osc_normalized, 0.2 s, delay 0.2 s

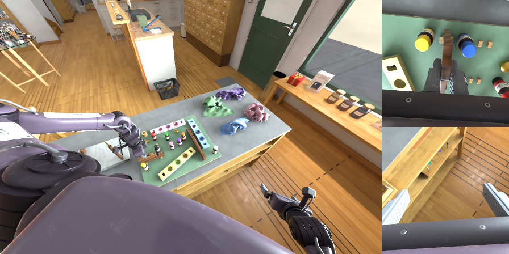R 370 -259 193, 64 0 -77, 1 -100 0, 110. L 298 412 118, 0 -1 -100, 63 77 -1, 12. Base. Camera 121 33 792, 56 25 -79, 41 -91 0

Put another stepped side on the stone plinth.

[0.000, 0.000, 0.000, 0.000, 0.000, 0.000, -1.00, -0.024, 0.024, 0.216, 0.018, -0.008, 0.093, 1.00, 0.000, 0.000, 0.000]
